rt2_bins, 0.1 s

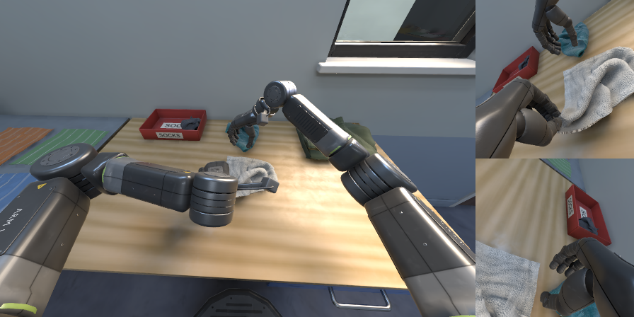R 617 -2 891, 0 0 -100, 36 93 0, 39, tips 15 20 125, 21 73 126, 4 74 125, -12 75 122, -28 77 109. L 429 51 878, 17 3 -99, -97 -17 -17, 0, tips 15 -46 121, 17 -58 126, 3 -55 125, -12 -49 122, -28 -52 109. Base. Head 1 36. Camera 161 2 1270, 70 2 -71, 2 -100 0

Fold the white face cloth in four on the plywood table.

0 127 136 125 128 128 140 151 128 128 128 128 128 128 128 128 128 128 128 128 128 128 128 128 128 128 128 128 128 255 128 128 128 128 128 128 128 128 128 128 128 128 128 128 128 128 128 128 128 128
